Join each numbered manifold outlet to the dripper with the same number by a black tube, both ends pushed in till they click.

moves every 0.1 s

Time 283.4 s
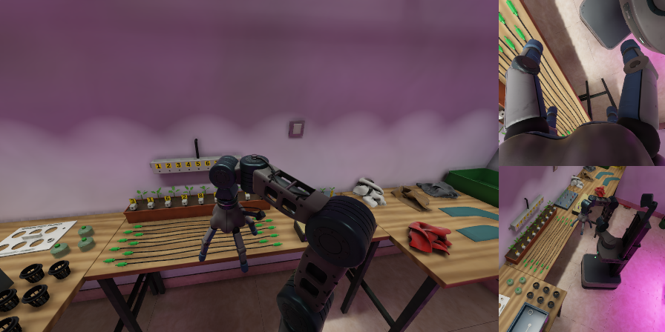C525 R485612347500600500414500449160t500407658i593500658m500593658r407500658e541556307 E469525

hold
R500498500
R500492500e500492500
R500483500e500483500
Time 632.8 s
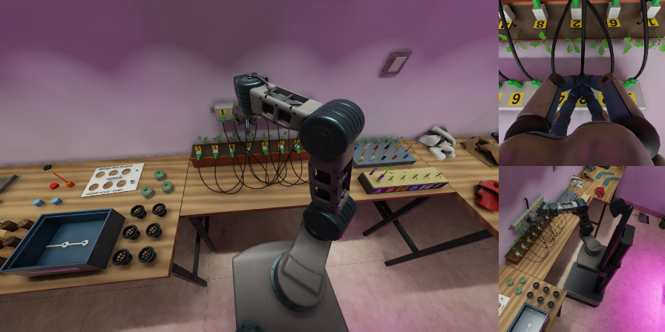C550 R496606413496580560425458551000t500487660i514500660m500506657r490500658e541551319 E492550

R499499504t500527483i462500473m500468476r534500475
R499500505t500528482i461500472m500467475r535500474
R500500506t500529481i460500470m500466473r536500472
R500499506i459500469m500465472r537500471
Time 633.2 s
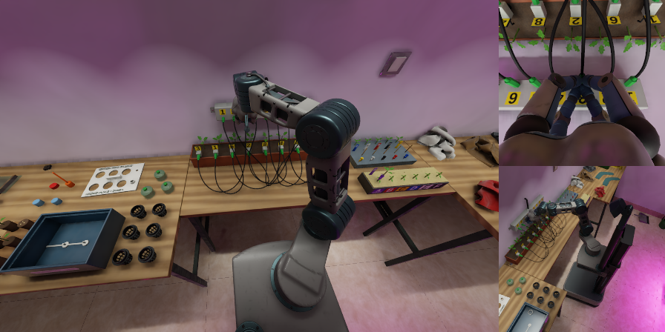C550 R496606415496581559425458552000t500487660i514500660m500506658r490500658e540551321 E492550

R499499506t500530480i458500468m500464471r538500470
R499500506t500533477i455500464m500462467r541500466
R499501508t500536473i451500457m500458460r545500459
R500500501500500500500t500540468i447500447m500453451r550500450
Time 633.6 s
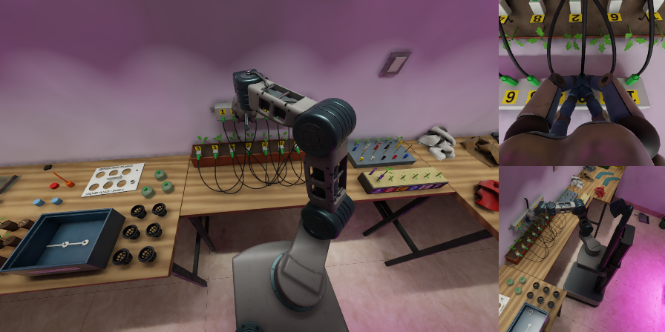C550 R495606417496581559425459552000t500487660i513500660m500505657r490500658e538552322 E492550

Rt500542465i445500442m500451446r551500445
hold
Rm500452447
hold
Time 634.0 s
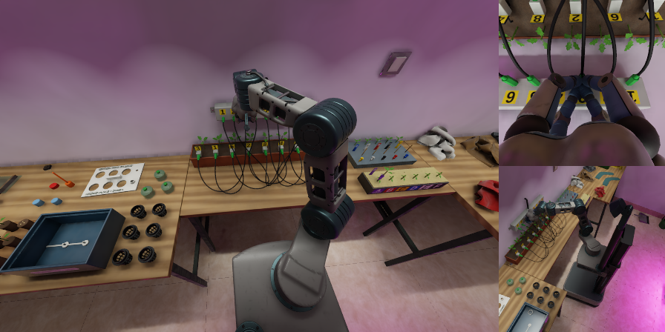C550 R495606416496581559425459552000t500487660i513500660m500501655r489500658e539551322 E492550

Rm500456450r552500445
Rt500542466i446500444m500461455r552500446
Rt500538471i450500454m500465464r548500456
Rt500533477i455500463m500471473r542500465
R500500501501500500500t500528482i462500472m500477481r536500474
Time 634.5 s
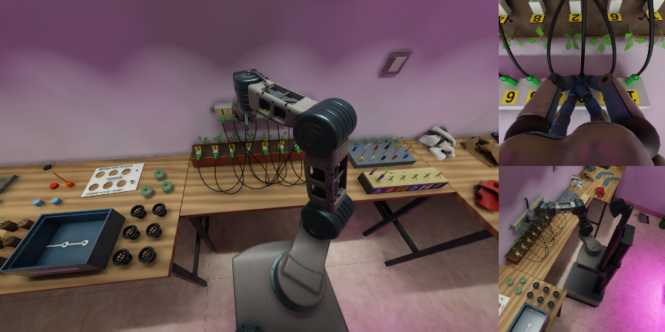C550 R495606416496581559425458552000t500487660i513500660m500498653r489500659e539551322 E492550

R500500503502500501500t500526484i465500476m500480484r533500477
R500500505503500501500t500527483i464500474m500479482r534500475
R500500507504500500500t500531480i458500468m500474477r540500469
R499501509504500500500t500535476i453500461m500469471r545500462
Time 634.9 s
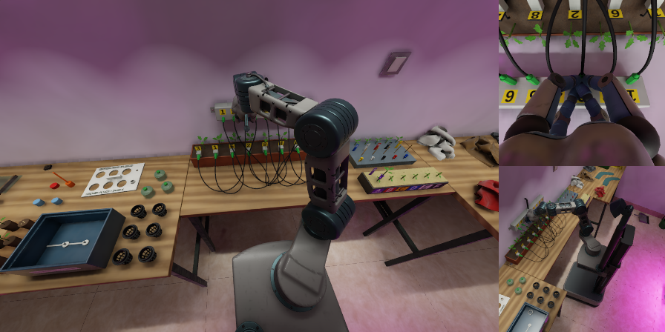C550 R495606417496579562425456550000t500486660i513500660m500498653r488500659e539551322 E492550

R499501510504500501500t500538471i449500453m500465464r549500455
R500501512t500542466i446500446m500462457r552500447
R500501514t500544462i444500438m500459450r554500440
R500501515t500545462r554500439
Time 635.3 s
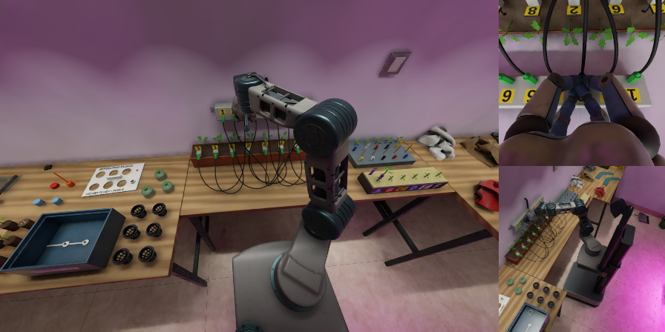C549 R495606419495578563426455550000t500486660i513500660m500496652r489500659e539552322 E492550

R500501515503500500500i444500437
R499501517
R499501519m500461452
R499501520
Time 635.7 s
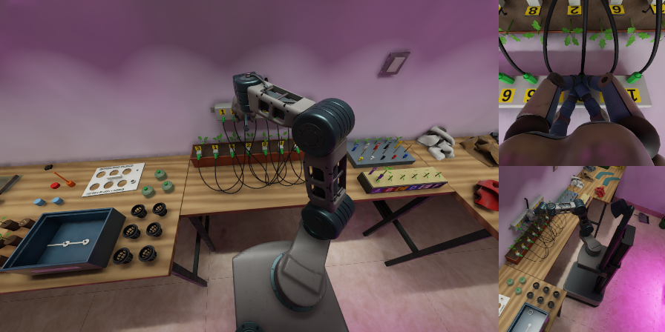C549 R495606420496578562425456550000t500486659i513500660m500496652r489500658e538552324 E492550

R500502504502500500500
hold
hold
Ri444500438
